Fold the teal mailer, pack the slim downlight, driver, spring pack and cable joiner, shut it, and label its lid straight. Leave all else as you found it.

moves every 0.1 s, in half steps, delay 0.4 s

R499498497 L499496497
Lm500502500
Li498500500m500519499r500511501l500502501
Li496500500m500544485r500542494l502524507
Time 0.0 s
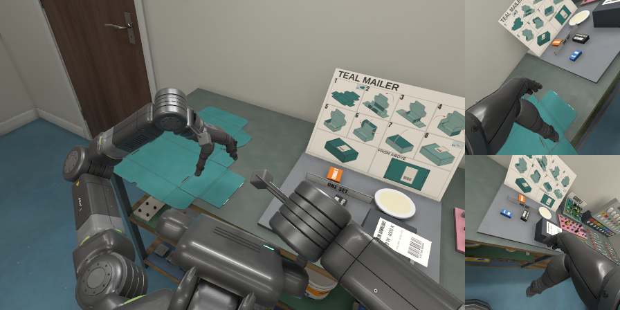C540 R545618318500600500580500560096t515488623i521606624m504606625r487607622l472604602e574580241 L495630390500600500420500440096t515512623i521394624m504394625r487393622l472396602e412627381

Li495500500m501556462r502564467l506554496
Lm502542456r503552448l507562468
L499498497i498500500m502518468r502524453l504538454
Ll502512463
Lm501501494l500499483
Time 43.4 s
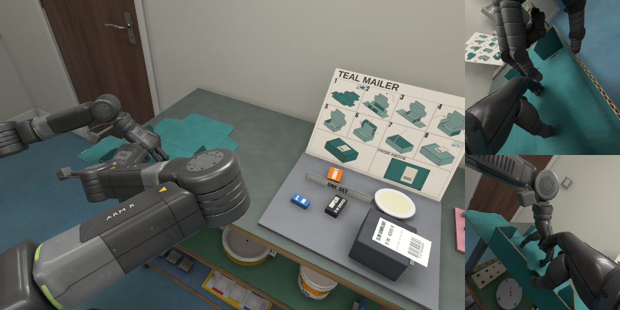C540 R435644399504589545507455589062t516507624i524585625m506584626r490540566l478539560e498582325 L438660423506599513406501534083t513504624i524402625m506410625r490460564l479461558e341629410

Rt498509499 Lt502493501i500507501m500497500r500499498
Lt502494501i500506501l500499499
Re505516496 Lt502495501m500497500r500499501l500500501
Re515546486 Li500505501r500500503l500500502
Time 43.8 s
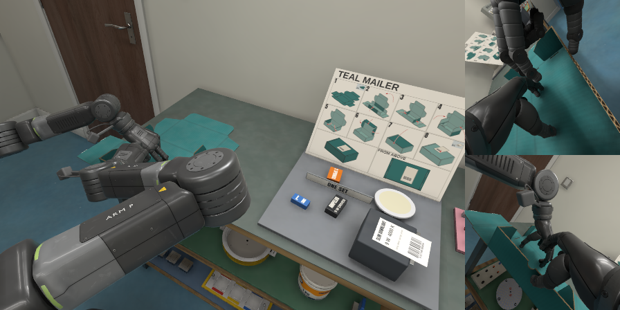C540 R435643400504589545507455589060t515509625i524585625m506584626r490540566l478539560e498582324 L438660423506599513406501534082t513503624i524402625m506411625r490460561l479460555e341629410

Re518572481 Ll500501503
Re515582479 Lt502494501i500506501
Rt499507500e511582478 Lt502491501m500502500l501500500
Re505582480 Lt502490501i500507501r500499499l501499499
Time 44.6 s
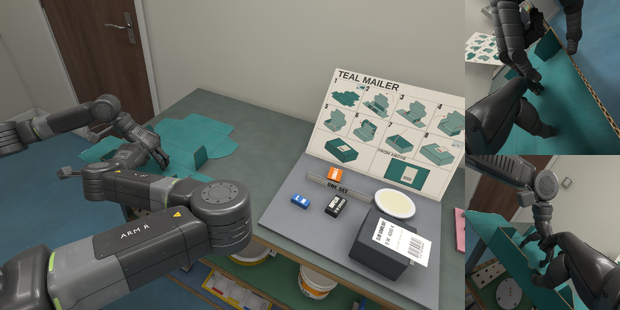C540 R435643400504589545508455589059t515511624i524585625m506584626r490540566l479539560e501598320 L438660423506599513406501534085t514504624i524402624m506407625r490459562l478461556e341629410

Rt499505500e481580482 Li500505501r500500501l500501501
Re474582482 Lt502495501m500499500r500501502l500501502
Re469582482 Lm500499500
Re464580483 Lr499500502l500500502
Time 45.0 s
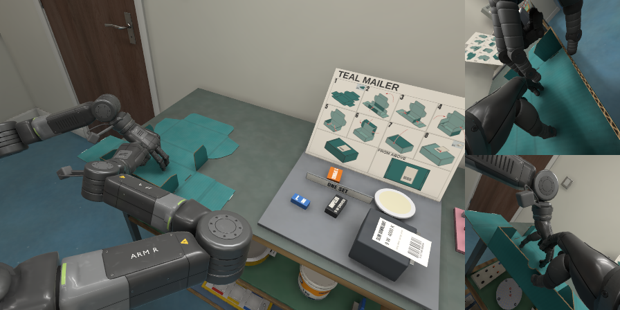C540 R435643400504589545508455589059t515510624i524585625m506584626r490540566l478539560e500614317 L438660423506599513406501534084t513504624i524402624m506409625r490459560l479460554e341629410

R502496501t499503500i500497500m500497500e464568486 Lm500499500
R510462494497494498500t500501500i500492500m500491500e488520497 Lt502496501r500500502
R526428488492488498500t499500500i500488500m500488500 Ll501500501
R563430491481474496500t499500500i500488500m500487500 Li500504501
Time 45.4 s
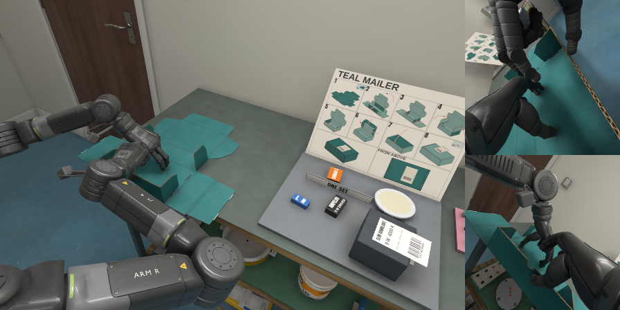C540 R435643400504589545508455589059t515510625i524585625m506584626r490540566l479539560e496630313 L438660423506599513406501534085t514504624i524402624m506407625r491459562l479461556e341629410

R596458499472462497500t500505500i500499500m500498499
R619476508467454497500t501520498i499494499m500494498r500500498l500500498
R620484518469452498500t500504500i500496500m500498500r500499500l501500500
R608490541473448495500t500504500r500500501 Lt501495501i500505501
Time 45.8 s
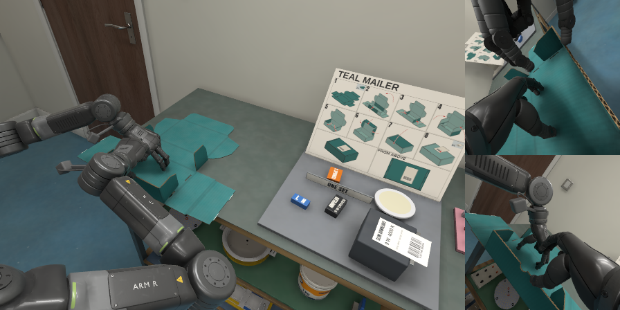C540 R437636398503590543504456590052t516509625i524577626m506577626r490540566l479539560e494634312 L438660423506599513406501534085t514504624i524402624m506407625r490459564l479460557e341629410

R589500565476444493500t499503500r500500501l500500501 Lt502494501
R565508583480446490500t500505500 Lm500501500r500500499l500500499
R547514589485450491500t500505500 Lt502493501
R536520584487456490500t501509498i499496499m500495498r500500499l500500499
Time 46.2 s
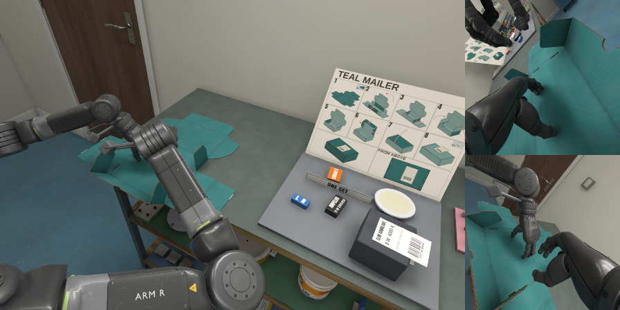C540 R458630399496597524476476594032t516522624i523569625m506569624r490540565l479539559e504618303 L438660423506599513406501534085t514504624i524402624m506407625r490459564l479461558e341629410

R531530572489462491500t500502500i500501500m500499500r500500499l501500500 Lt501494501
R526538562491468492500i500501500r499500500 Lm500499500
R519534546494476494500m500502501r500500501 Lt501495501
R511520525498486496500 Li500504501
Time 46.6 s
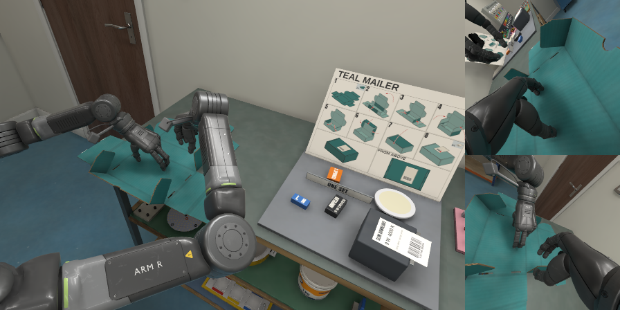C540 R473631413496600508442491581030t515523624i524568626m506569626r490540566l478539560e499611320 L439660423506599513406501534085t514504624i524402624m506407625r490459563l479461557e341629410

Rm500501500 Lr500500501l500500501
hold
hold
R502500501
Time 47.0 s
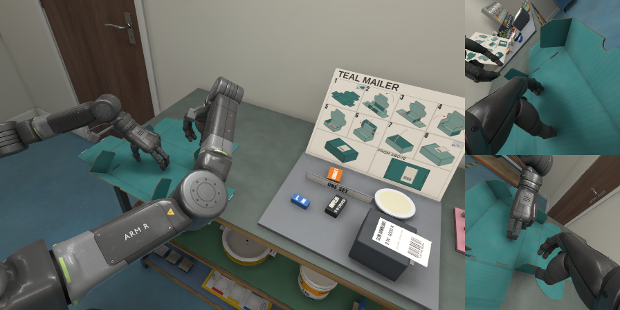C540 R478637425499600500424499565027t515526624i523568625m506568625r490540566l479539560e487605338 L439660423506599513406501534085t514504624i524402624m506407625r490459563l479461557e341629410

hold
R502506501t500505500i500495500m500495500 Lt501494501i500505501
R501520503 Lr500500499
R501530503t500505500i500495500m500495500 Ll500500499
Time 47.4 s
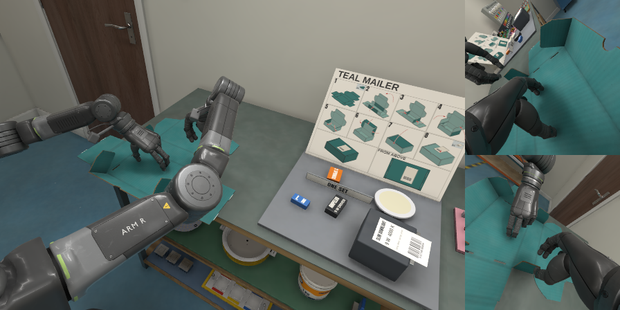C540 R479638426500600500423500564028t515525624i523568625m506568625r490540566l479539560e485605340 L439660423506599513406501534085t514504624i524402624m506407625r490459564l479461558e341629410

R501534503t500504500i500495500m500495500
R502534501t500504500i500495500m500495500
R502536501t500504500i500495500m500495500
R502528501t500504500i500495500m500494500
Rt500504500i500495500m500495500
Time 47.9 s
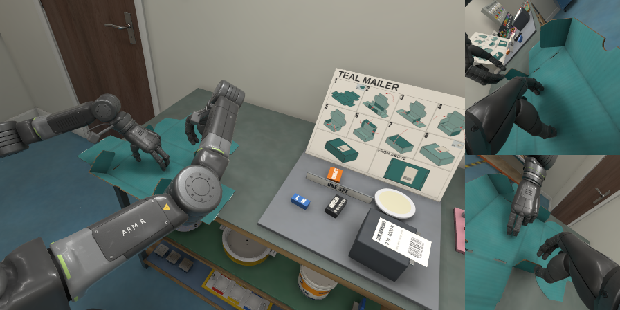C540 R479641426500600500423500564018t515530624i523563625m506564625r490540566l479539560e485606340 L439660423506599513406501534085t514504624i524402624m506407625r490459564l479461558e341629410

Rt500505500i500494500m500494500
R499500502t500505500i500494500m500495500
R498498496t500504499i500498499m500498499r500500499
R492490486t501515494i498494496m499493495r500500497l500500498
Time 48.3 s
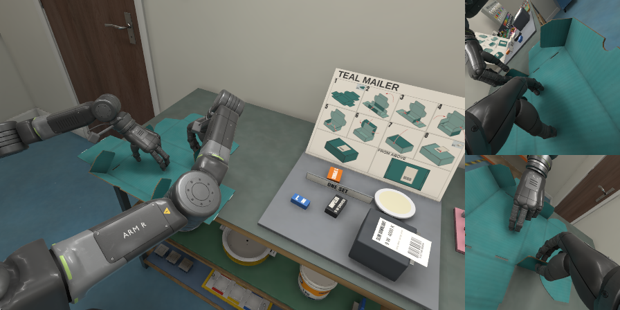C540 R479648426500600500423500564008t515534624i524558626m506558626r490540566l479539560e485609340 L439660423506599513406501534085t514504624i524402624m506407625r490459563l478461557e341629410

R489484475501500498500t503526488i497490494m499488492l500500497
R485482467505500496500t505529486i497488494m499485491r500500497
R482484464509500493500i497487495m499485492r500500497l501500497e540512449
R479486462514500488500r500500497
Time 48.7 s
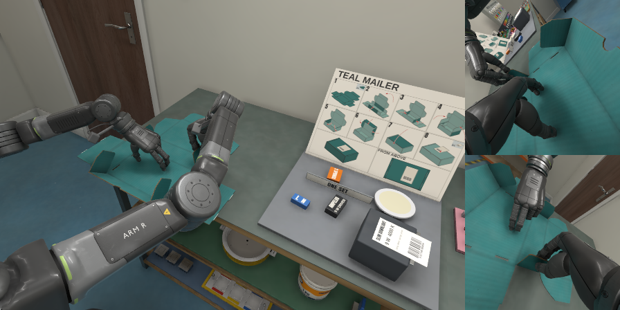C540 R479648426500600500423500564001t515537625i524552626m506554627r490540566l479539560e485610339 L438660423506599513406501534085t514504624i524402624m506407625r490459563l478461557e341629410

R478492459520500482500r500500497l501501498 Lt501495501
R476496458524500479500t508528486r500500497l500501498 Li499504501
R477502461527500479500 Lr500500501
R476506462527500479500i498488494r500501497l500500498
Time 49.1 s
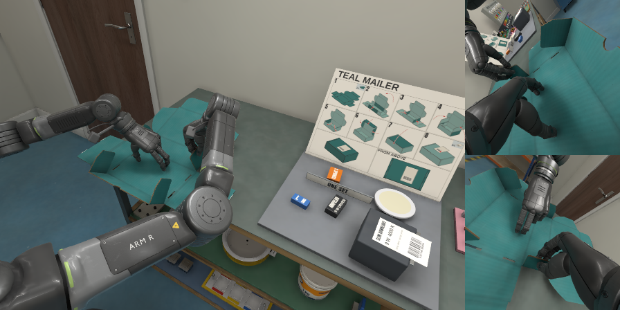C540 R477646421503600504423500564000t512540624i523551624m504553625r490540563l479539557e491613331 L439660423506599513406501534085t514505624i525402624m506407625r490459563l478461557e341629410

R477510465524500479500 Lt501494501
R476514467520500482500l500501498 Li499505501m500501500r500500499
R477516468517500487500 Lt501493501
R479520469512500491500t508529485r499501499
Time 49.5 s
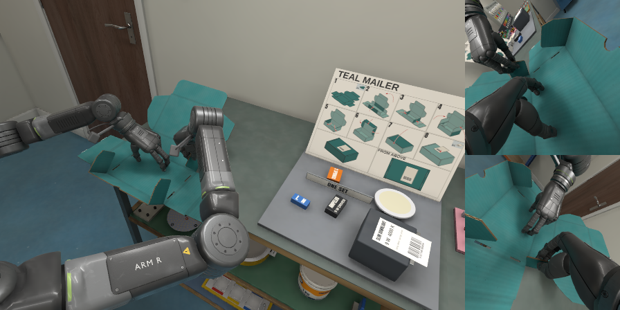C540 R474645414518596521423500564000t512540624i523551625m504553624r490540559l479540554e499617318 L439660423506599513406502534085t514504624i525402624m506407625r490459563l478461557e341629410

R481520473506500494500 Lt501494501
R486520477
R487522483t509529486i495488494m501487494r500502499l500501499 Lt501495501m500499500
R489526487 Li499504501
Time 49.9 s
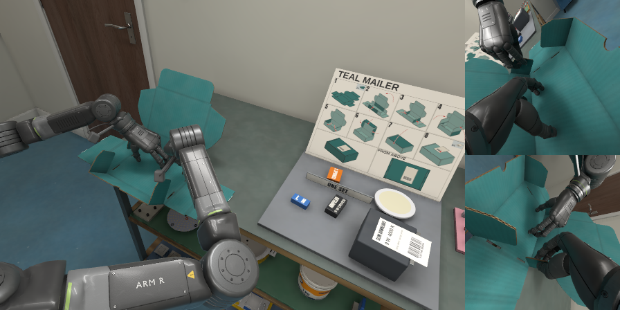C540 R470648408530588536423500564000t513539624i525550625m504552624r490541557l479541552e502621307 L439660423506599513406502534085t514504624i525402624m506407625r490459563l478461557e341629410

R494528490 Lr500500501
R499528495t511530485 Ll501500501
R501524498 Lt501494501i499505501
Ri494487493 Li499506501m500501500r499500499l501500500
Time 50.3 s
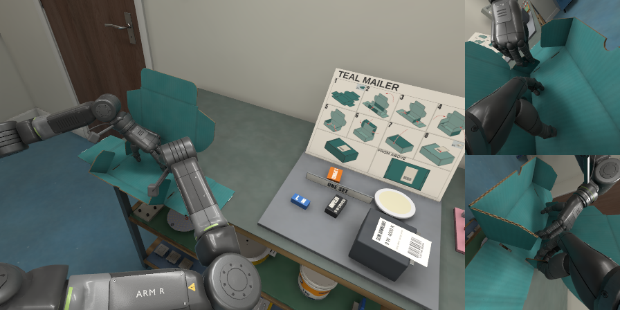C540 R468651405532586540423500564000t512539624i525550625m504552624r490542556l478541551e503623303 L439660423506599513406501534085t514504624i525402624m506407625r490460563l478461557e341629410

Lt502493501l500500499
Lr500500498
Lt502494501l500500499
L495530504t502492501i499507501m500503500
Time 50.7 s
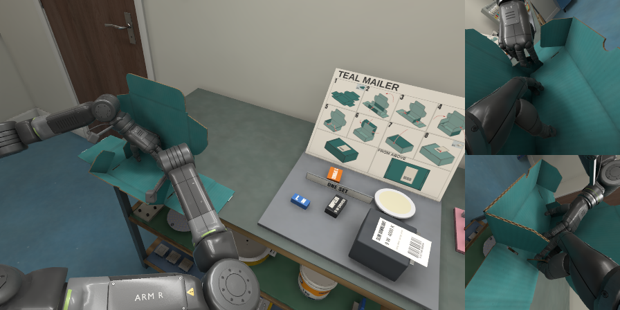C540 R467654403532586540423499564000t512539624i525550624m501552624r490543556l478542551e502625301 L438660423506599513406501534085t513504624i524402624m506407625r491460564l479461558e341629410

L495512504t502483502i499512502m500508500
Rm504486493 L495488504t503471500i499518501m500513499r500499498l500499498
L497452505t503463498i499522501m500514498r500500497
L496416502t502471495i499519499m500513498r500500497l501499498
Ri495485492 L481396496497498501500t502475492i499520497m500518497r500500497l501499498
L463398492491498504500t502482493i499519496m500518497l500499498
